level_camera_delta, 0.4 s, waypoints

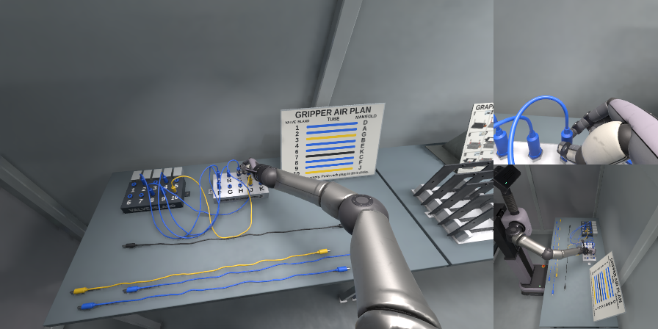R -30 605 556, -71 68 19, 20 -6 98, 1, tips 14 30 104, 13 50 105, 5 37 53, -8 36 47. Base. Camera 679, 0 72 70, 100 0 0

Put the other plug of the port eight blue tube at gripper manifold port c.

R500509499500500500499t501520492i504479491m500500501r500500500 B500500500
